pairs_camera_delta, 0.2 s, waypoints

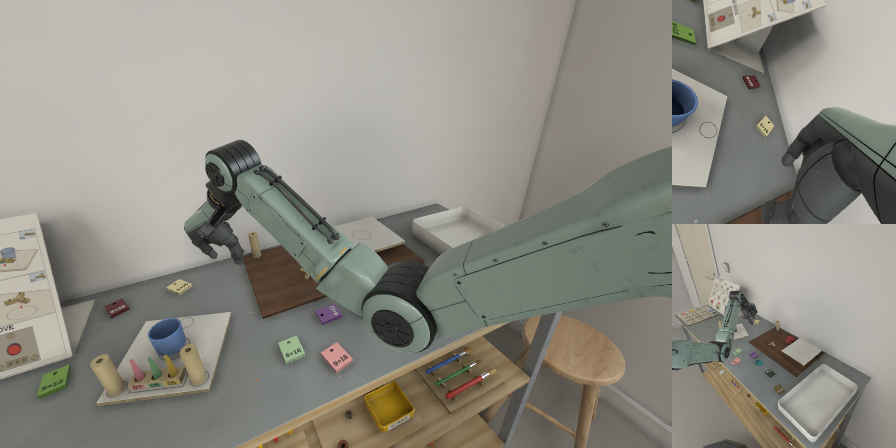R -249 70 674, 16 73 66, -92 -13 37, 32, tips 20 22 149, 20 94 150, 8 53 90, -14 48 79. Base. Camera 500, -5 -89 -46

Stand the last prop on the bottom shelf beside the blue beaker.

position x=+2 y=-20 z=+40 rotation rx=+3.1 ry=-6.7 rz=-4.2 grip=-5 thumb thumb_x=+0 thumb_y=+2 thumb_z=+0 index index_x=+0 index_y=-7 index_z=+0 middle middle_x=+0 middle_y=-1 middle_z=+1 ring ring_x=+0 ring_y=+0 ring_z=+0
